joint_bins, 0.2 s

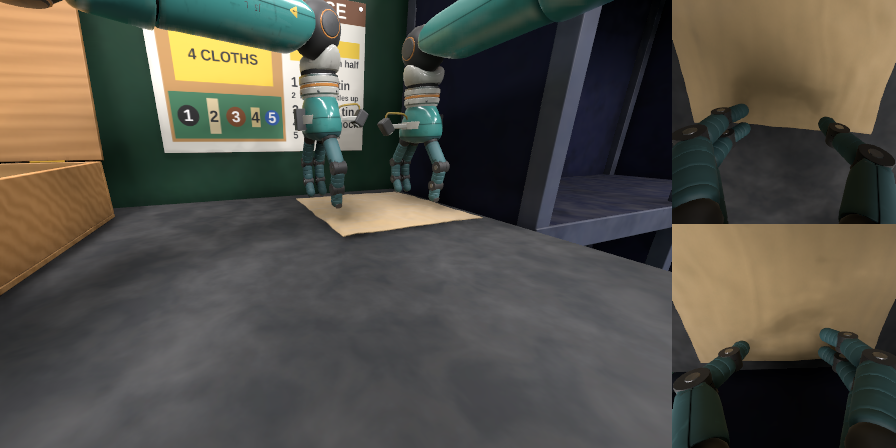R joints 123 33 -92 31 103 -86 1, 714 -159 34, 3 -5 -100, 93 38 1, 78, tips 0 -48 146, 12 47 146, -12 47 147. L joints 120 32 -76 56 -88 87 -107, 644 18 39, 3 -5 -100, -92 -40 -1, 77, tips 0 48 146, 12 -47 147, -12 -46 147. Torso joints 329. Base. Head 0 17. Camera 182 0 125, 96 0 -29, 0 -100 0

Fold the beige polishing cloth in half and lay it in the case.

128 127 128 126 128 128 127 158 128 128 128 128 128 128 128 128 128 128 128 128 128 128 128 128 157 128 128 128 128 128 128 128 128 128 128 128 128 128 128 128
